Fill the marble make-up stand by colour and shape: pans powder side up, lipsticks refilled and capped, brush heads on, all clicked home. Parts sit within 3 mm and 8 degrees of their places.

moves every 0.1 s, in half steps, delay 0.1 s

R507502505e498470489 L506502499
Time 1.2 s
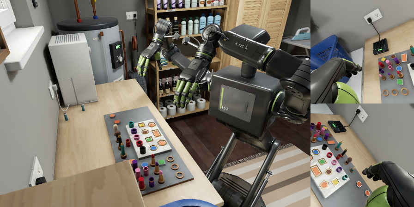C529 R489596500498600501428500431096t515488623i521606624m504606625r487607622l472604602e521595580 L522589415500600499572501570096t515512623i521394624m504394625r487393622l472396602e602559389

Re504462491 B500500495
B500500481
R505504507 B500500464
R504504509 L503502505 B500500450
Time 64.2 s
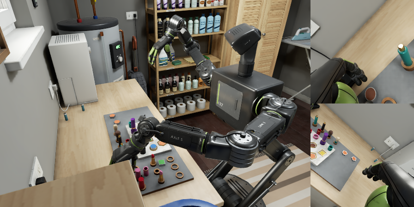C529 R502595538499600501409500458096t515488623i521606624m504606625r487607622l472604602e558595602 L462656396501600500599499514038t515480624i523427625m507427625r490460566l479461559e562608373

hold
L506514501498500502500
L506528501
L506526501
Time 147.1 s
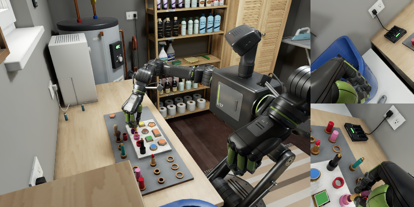C529 R469640450500600500444500417005t515535624i523554625m506558625r490543556l478542551e498606547 L542593336500600499597500524000t515459623i524451625m506450625r490459561l478460555e628593352

hold
hold
R506508503501500504500
R508516502502500509500
R506520501503500507500
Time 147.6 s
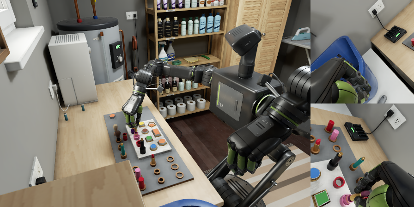C529 R469641450498600501444500417005t515535624i523554625m506558625r490543556l478542551e498607547 L542593336500600499597500524000t515459623i524451625m506450625r490459561l478460555e628593352

R504520501
R504524503e493512474
R504526503
R503516505
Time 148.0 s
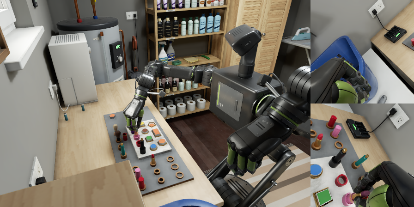C529 R470646450496600502444499417005t515535624i523554625m506558625r490543556l478542551e498608547 L542593336500600499597500524000t515459623i524451625m506450625r490459561l478460555e628593352

hold
Rm499493497
Rt501513496i499495498m499492496
R504504503t501515495i499494498m500491496
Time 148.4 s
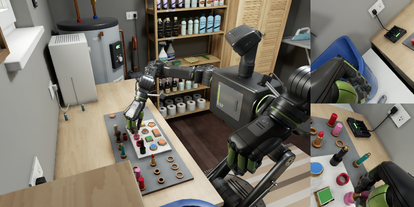C529 R470647450495600502444499417005t515535624i523554625m506557625r490543556l478542551e498608548 L542593336500600499597500524000t515459623i524451625m506450625r490459561l478460555e628593352

R504510503
R506516503
R506522503
R503526505
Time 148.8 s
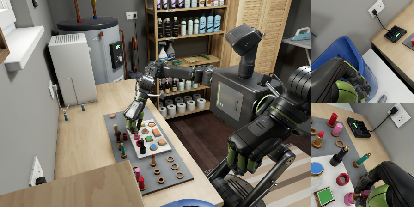C529 R470647450495600501444498417004t515536624i524553625m507557625r490543556l478542551e498608548 L542593336500600499597500524000t515459623i524451625m506450625r490459561l478460555e628593352

hold
R503524505t502516495i498493497m499493497
hold
hold
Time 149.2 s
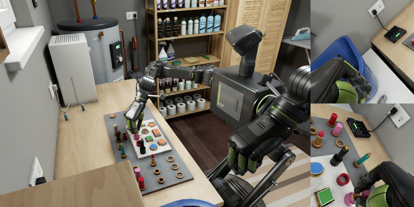C529 R470648450494600501444497417004t515536624i523553625m507557625r490543556l478542551e498609548 L542593336500600499597500524000t515459623i524451625m506450625r490459561l478460555e628593352

R503514505
R503504505
R503496505
R505490505
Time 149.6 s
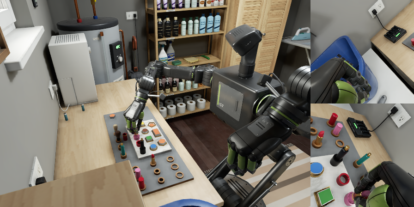C529 R469648450495600502444499417004t515536624i523553625m506557625r490543556l478542551e498609548 L542593336500600499597500524000t515459623i524451625m506450625r490459561l478460555e628593352

R506490503
R506494503t501510497i499495498m500494497
hold
L503500505
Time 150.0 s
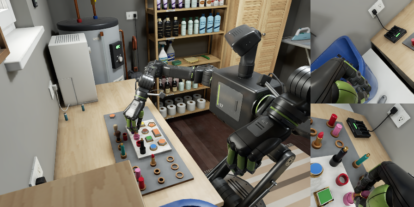C529 R470646450496600502444499417004t515536624i523554625m506558625r490543556l478542551e498608548 L542593336500600499597500524000t515459623i524451625m506450625r490459561l478460555e628593352

hold
hold
R504504503
R504508503t500508497i499496498m500495498
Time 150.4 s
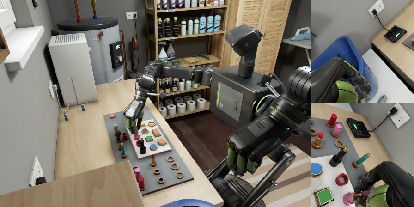C529 R470646450496600502444499417005t516536624i524554625m506558625r490543556l478542551e498608548 L542593336500600499597500524000t515459623i524451625m506450625r490459561l478460555e628593352

Rt500503499i500499499m500498499
R504504503t500499500i500501500m500501500
Rt500497500i500503500m500503500
Rt500495500i500505500m500505500
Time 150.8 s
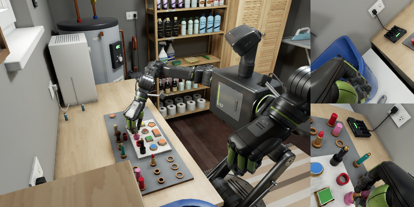C529 R470647450496600502444499417007t515534624i524555625m507559625r490543556l478542551e498608548 L542593336500600499597500524000t515459623i524451625m506450625r490459561l478460555e628593352

Rt500492500i500512500m500508500r500498504l500499504
Rt500495500i500510500m500506500r500499503l500499503
Rt500498500i500506500m500503500r500498507l501498506
Rr500500504l500500503
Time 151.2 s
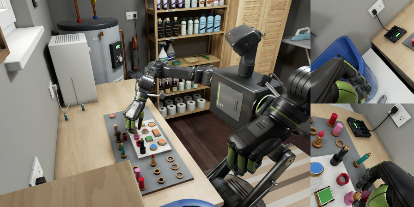C529 R470647450496600502444499417023t515528624i524565625m507566625r490542559l478541554e498608548 L542593336500600499597500524000t515459623i524451625m506450625r490459561l478460555e628593352

Rm500499500r500500504l500500503
Rr500500502l500500502
Rr500500502
R504496503
R504480503r500500502l501500501
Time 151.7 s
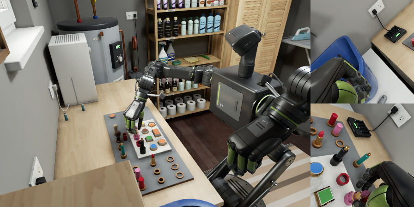C529 R470647450496600502444499417022t515528624i524566625m507565625r490541564l478540558e498608548 L542593336500600499597500524000t515459623i524451625m506450625r490459561l478460555e628593352

R502460502r500499501
R489450504500498500500r500499501
R473450505498496498500t500493500i500507500m500507500l500499501
R442468507498494498500t500492500m500508500
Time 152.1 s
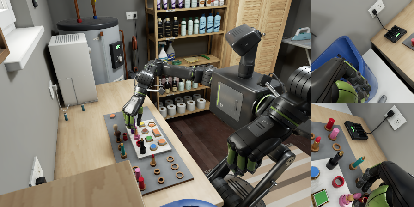C529 R468640450495600502444499417022t515528624i524566625m507565625r490541566l479540559e498606547 L542593336500600499597500524000t515459623i524451625m506450625r490459561l478460555e628593352

R417490508499490496500
R419516509497488495500e486522438
R433536507496490497500e489526443
R464542507498494500500
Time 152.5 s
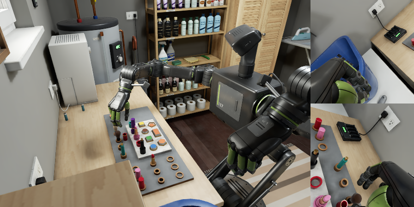C529 R452636451499600501450500413037t515521624i524573625m507573625r490540566l479539560e497606543 L542593336500600499597500524000t515459623i524451625m506450625r490459561l478460555e628593352

R491538504
R503524505
hold
R506500503500500500500
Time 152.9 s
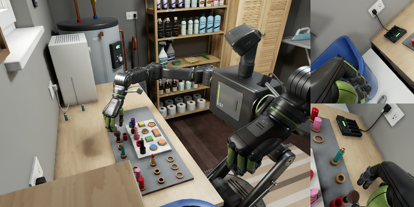C529 R447644451499600500453499412038t515520624i524573625m507573625r490540566l479539560e496610542 L542593336500600499597500524000t515459623i524451625m506450625r490459561l478460555e628593352

hold
R504502503
R504520503
R504538503
R504552503
